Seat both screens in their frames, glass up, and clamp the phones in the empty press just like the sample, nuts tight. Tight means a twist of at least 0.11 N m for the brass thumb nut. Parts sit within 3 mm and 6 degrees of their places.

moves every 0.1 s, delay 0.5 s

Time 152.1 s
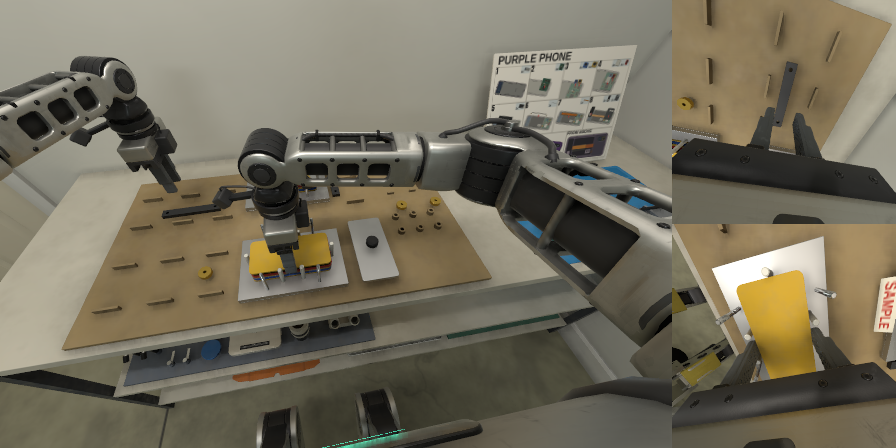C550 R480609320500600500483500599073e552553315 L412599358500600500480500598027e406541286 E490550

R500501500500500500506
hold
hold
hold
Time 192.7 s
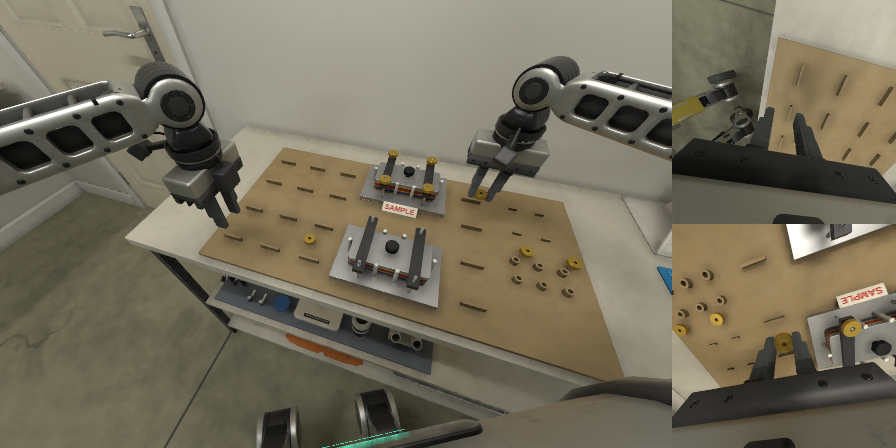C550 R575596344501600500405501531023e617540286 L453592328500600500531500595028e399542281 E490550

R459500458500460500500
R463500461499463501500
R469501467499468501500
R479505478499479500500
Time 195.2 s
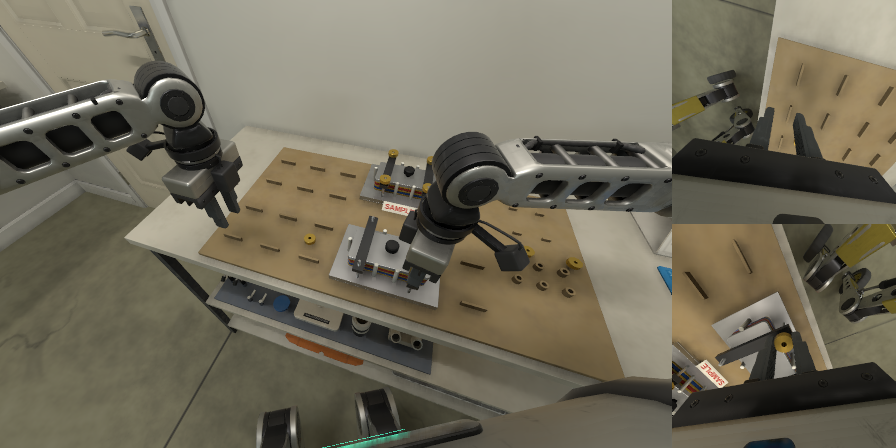C550 R537600303500600500450500414023e608545295 L453592328500600500531500595028e399542281 E490550

R500500500
hold
hold
hold
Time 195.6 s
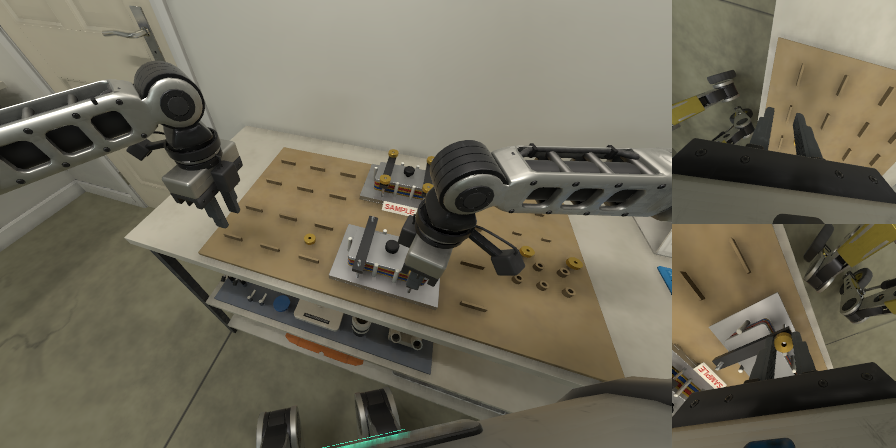C550 R537603303500600500450500414023e608546295 L453592328500600500531500595028e399542281 E490550

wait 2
R500500501500523500500
R500500500500547500500
R500500500500554500500
R500500500500554500500
R500500500500555500500
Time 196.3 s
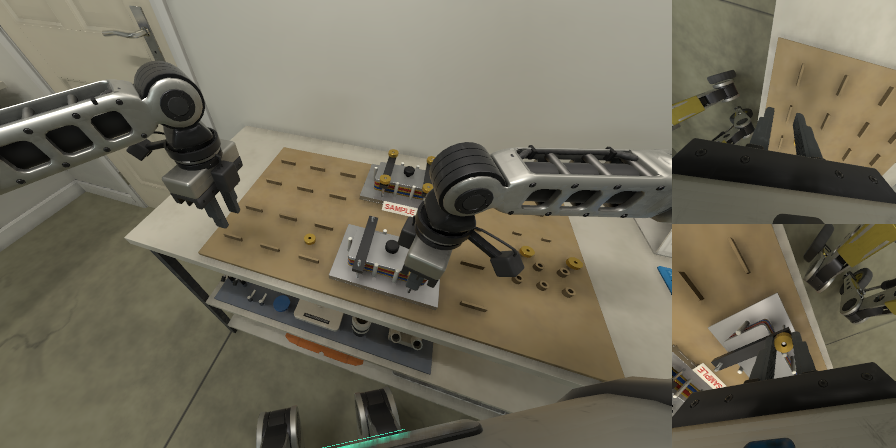C550 R537603303500600500450500414023e608547295 L453592328500600500531500595028e399542281 E490550

R500500500500555500500
R500500500500555500500
R500500500500555500500e498502500
R500500500500555500500
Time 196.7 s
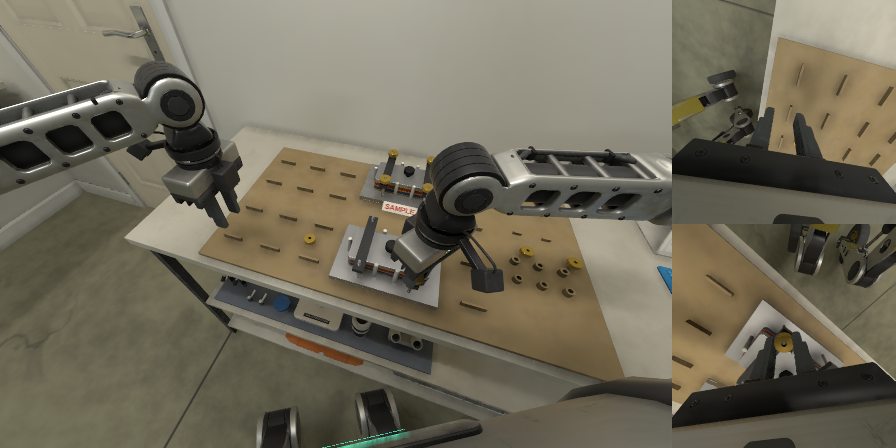C550 R537603303500600500412500453023e608548295 L453592328500600500531500595028e399541281 E490550

R500500500500555500500
R500500500500555500500
R499500500500555500500
R499500500500555500500
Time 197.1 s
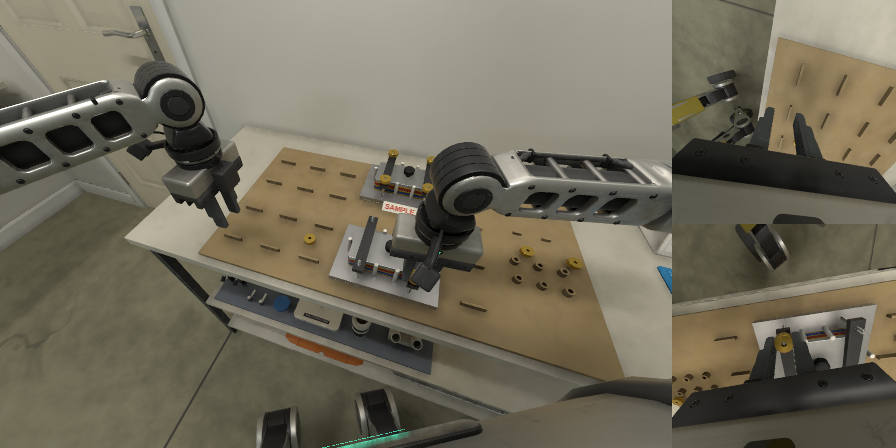C550 R537603303500600500406500534023e608551294 L453592328500600500531500595028e399542281 E490550

R499500500500555500500e499502500
R500500500500554500500
R500500500500554500500
R500500501500555500500
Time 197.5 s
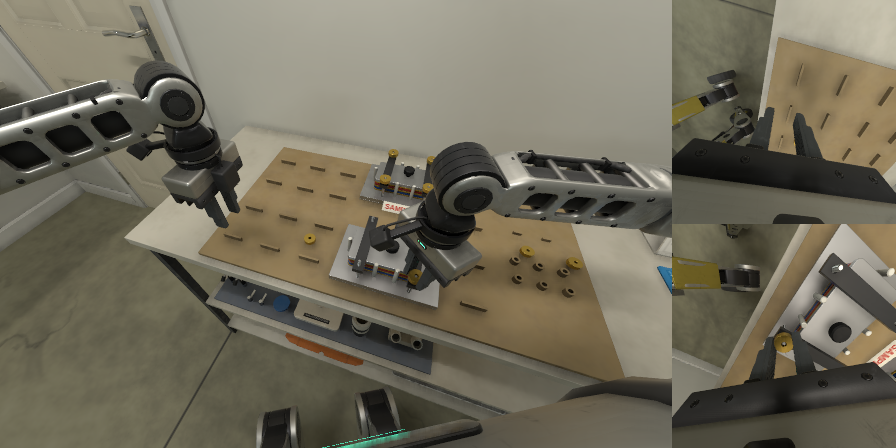C550 R537603303500600500463500593023e608552294 L453592328500600500531500595028e399541281 E490550

R499500501500555500500
R499500501500555500500
R500500501500555500500
R500500501500555500500
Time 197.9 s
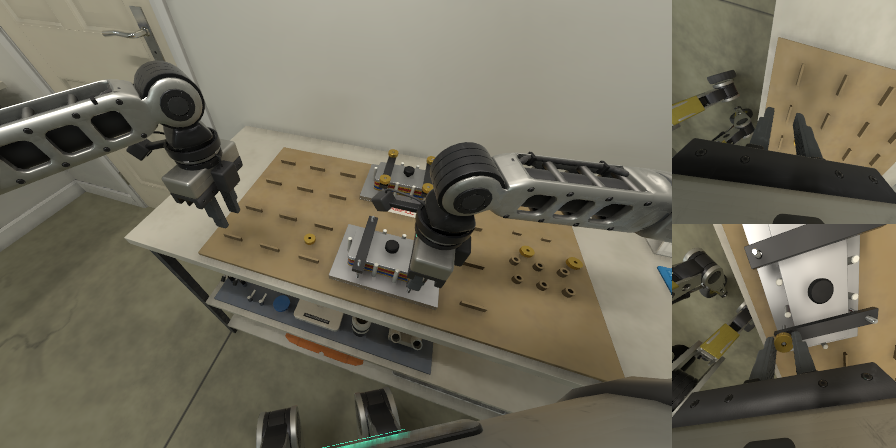C550 R537603303500600500544500590023e608554293 L453592328500600500531500595028e399541281 E490550

R500500501500555500500e498504499
R500500501500555500500
R500500501500555500500
R500500501500555500500
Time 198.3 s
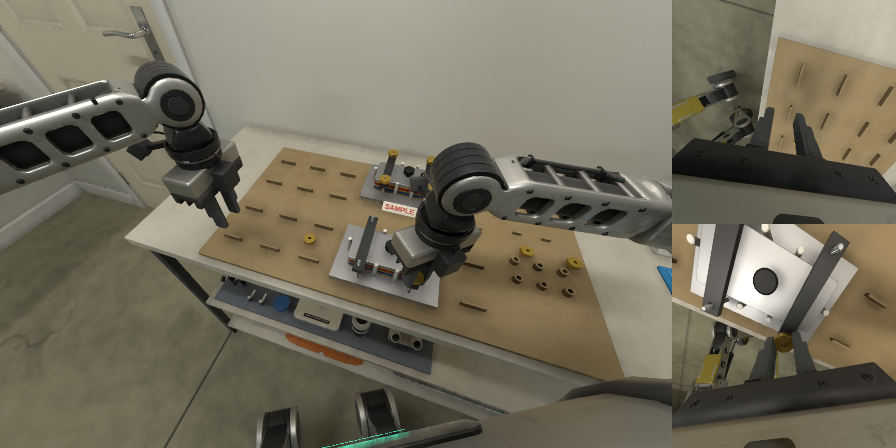C550 R537603303500600500596500527023e607557292 L453592328500600500531500595028e399542281 E490550

R500500501500552500500
R500500501500532500500
R500501501500511500515
R500501500500502500510
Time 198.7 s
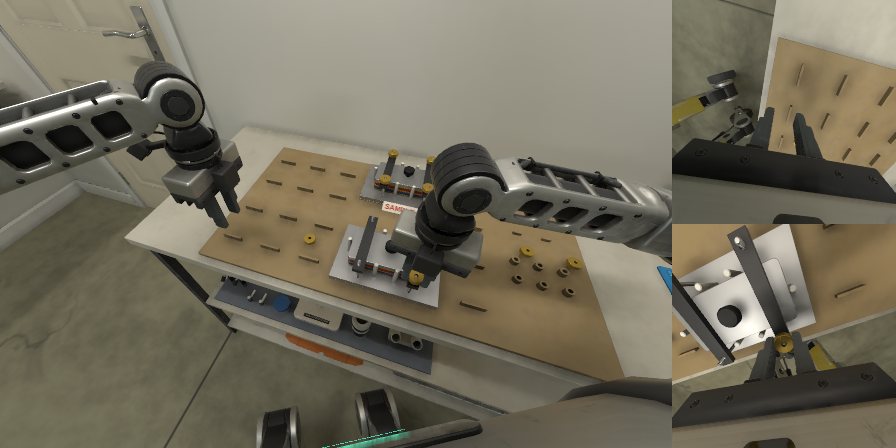C550 R537603303500600500584500446023e607559291 L453592328500600500531500595028e399542281 E490550

hold
R500500500
R500500500500496500500
R500500500500476500500e501494502
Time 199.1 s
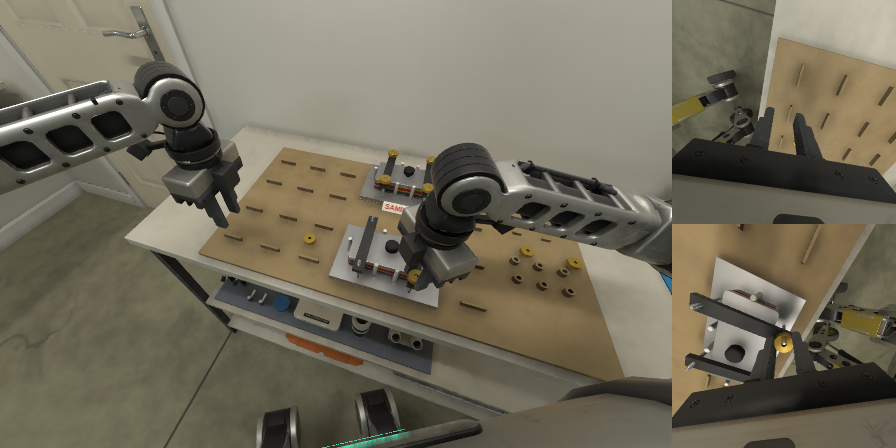C550 R537603303500600500531500405023e606562290 L453592328500600500531500595028e399542281 E490550

R500500500500455500500
R500499500500447500500
R500499500500445500500
R500500500500444500500
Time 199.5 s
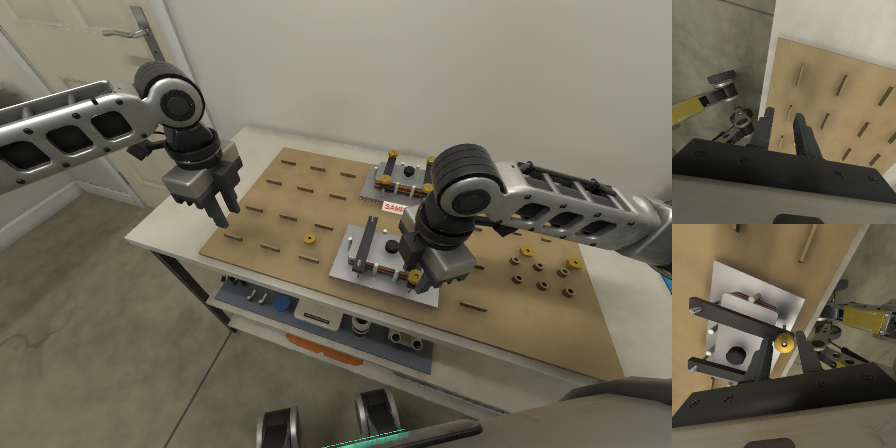C550 R536604303500600500529500404033e606562290 L453592328500600500531500595028e399542281 E490550

R500500500500445500500
R500500500500445500500
R500500500500445500500e501491503
R500500500500445500500
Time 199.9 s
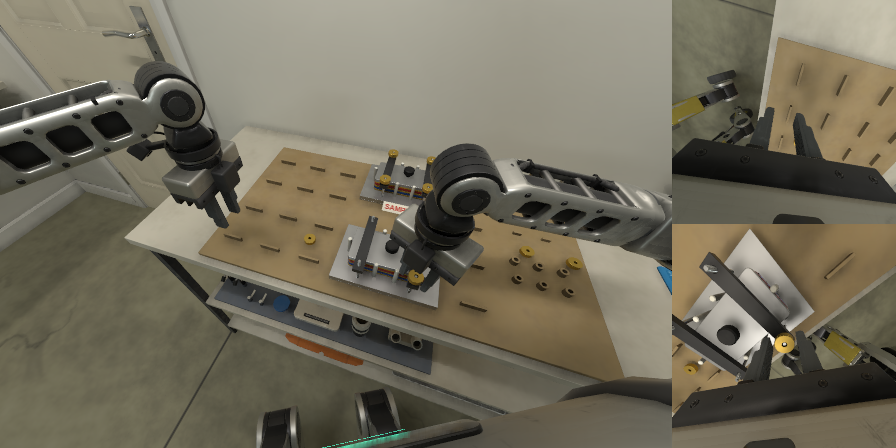C550 R536604303500600500575500434033e607560291 L453592328500600500531500595028e399542281 E490550

R500499500500445500500
R500499500500445500500
R500500500500445500500
R500500500500444500500
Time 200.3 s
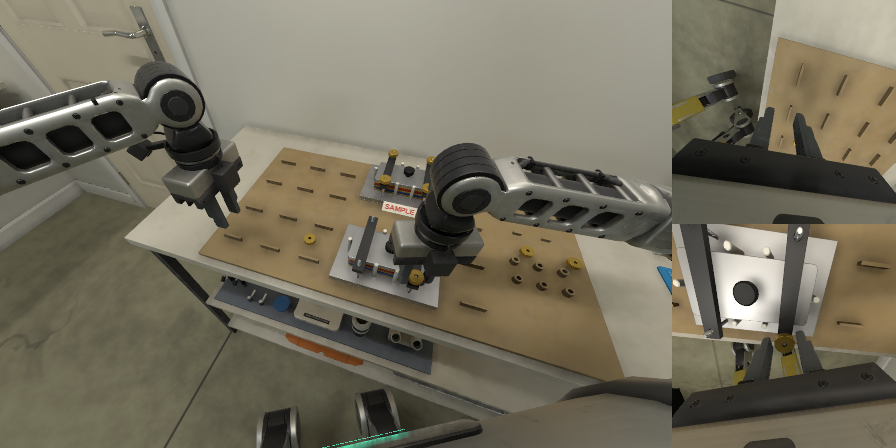C550 R536603303500600500600500502033e607558292 L453592328500600500531500595028e399542281 E490550

R500500500500444500500
R500500500500445500500
R500499500500445500500
R500499500500445500500
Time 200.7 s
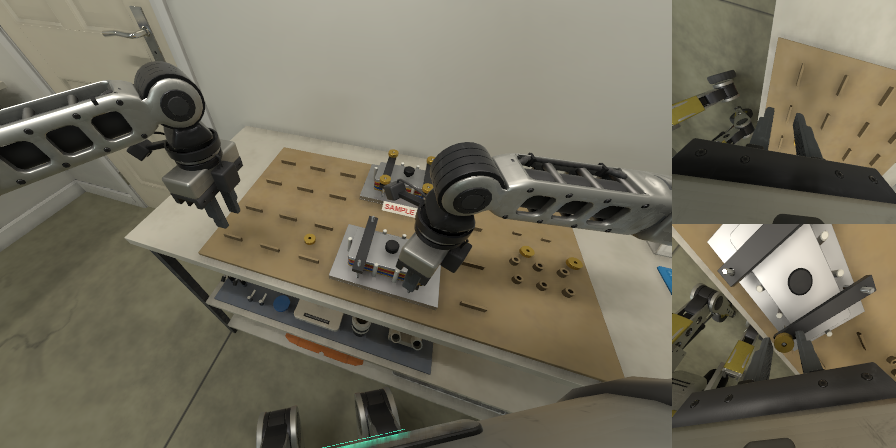C550 R536603303500600500556500583033e608554293 L453592328500600500531500595028e399542281 E490550

R500500500500445500500e502492502
R500500500500445500500
R500500500500445500500
R500500500500445500500
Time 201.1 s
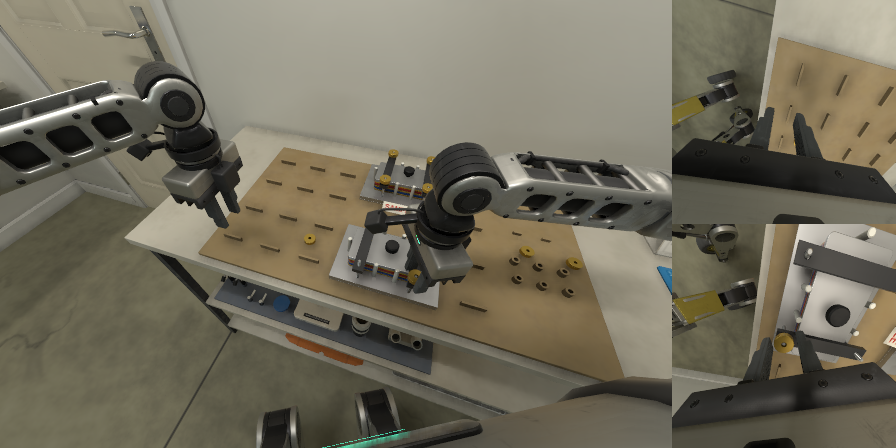C550 R536603303500600500485500599033e608553293 L453592328500600500531500595028e399542281 E490550

R500500500500445500500
R500499500500444500500
R500500500500444501500
R500500500500445501500
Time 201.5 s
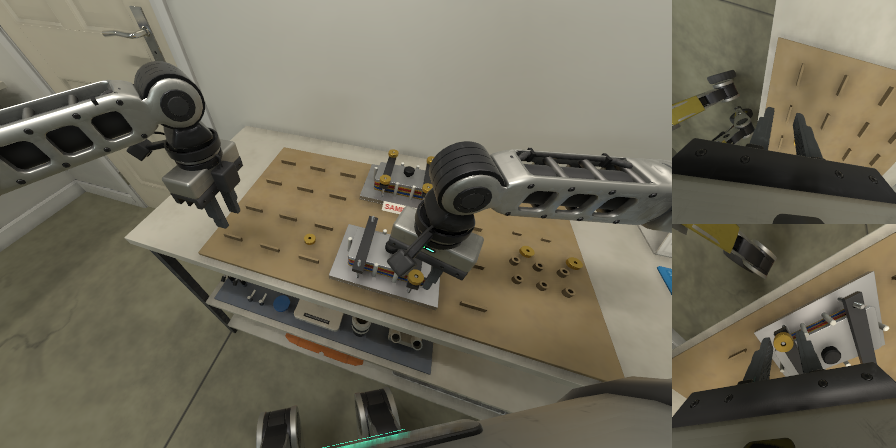C550 R536603303500600500411500546033e608550294 L453592328500600500531500595028e399542281 E490550

R500499500500449500500
R500500500500468500500
R500500500500489500481
hold
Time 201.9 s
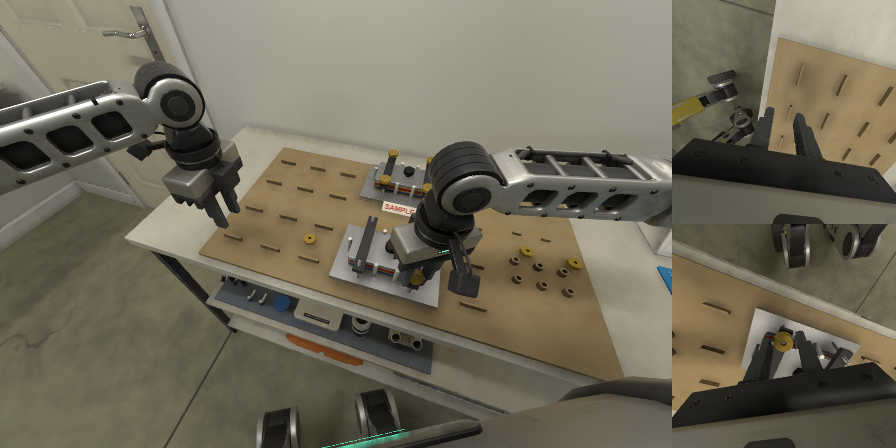C550 R536603303501600500407501464033e608549295 L453592328500600500531500595028e399542281 E490550

R500500500
hold
hold
hold
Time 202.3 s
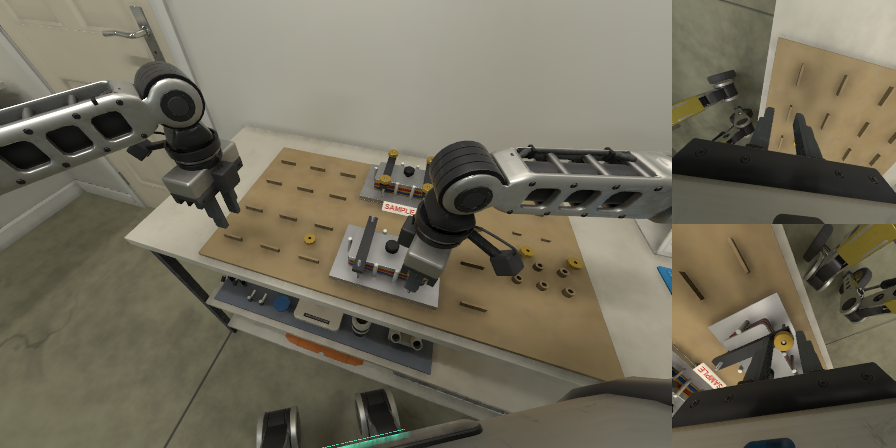C550 R536603303500600500452500412033e608547295 L453592328500600500531500595028e399542281 E490550

R500500500500524500500
R500500500500547500500e500500500
R500500500500554500500
R500500500500555500500
R500500500500555500500
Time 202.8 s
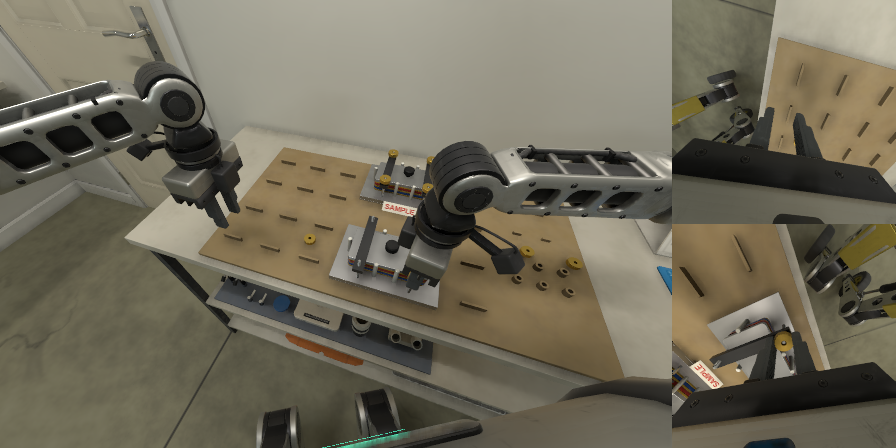C550 R536603303500600500453500412023e608547295 L453592328500600500531500595028e399542281 E490550

R500500500500555500500
R500500500500555500500
R500500500500555500500
R499500500500556500500
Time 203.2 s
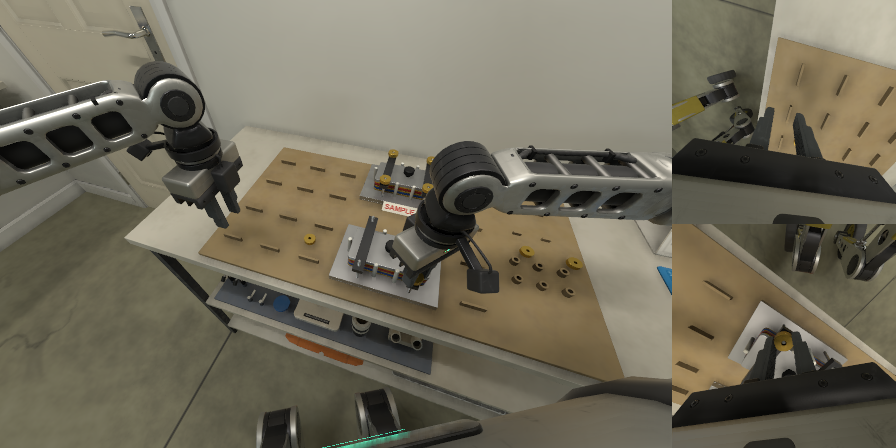C550 R537603303500600500408500460023e608548295 L453592328500600500531500595028e399542281 E490550

R499500500500556500500e498501501
R499500500500555500500
R499500500500555500500
R499500500500555500500
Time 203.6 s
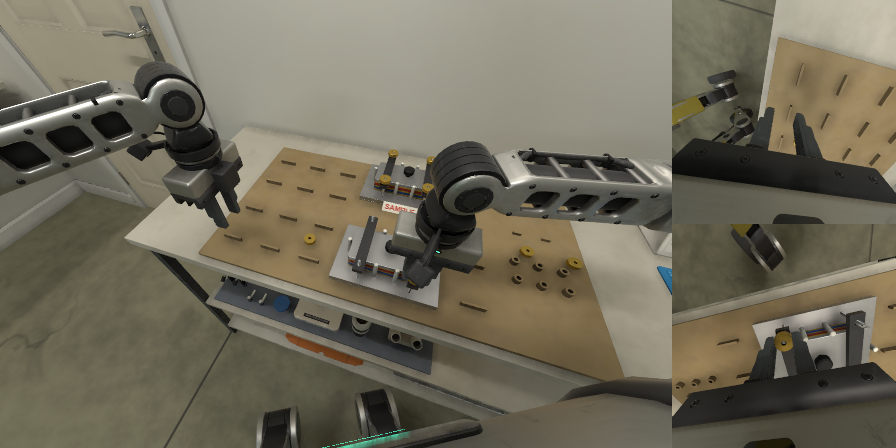C550 R537603303500600500409500542023e608550294 L453592328500600500531500595028e399542281 E490550

R499500500500555500500
R499500500500555500500
R499500501500555500500
R499500501500556500500
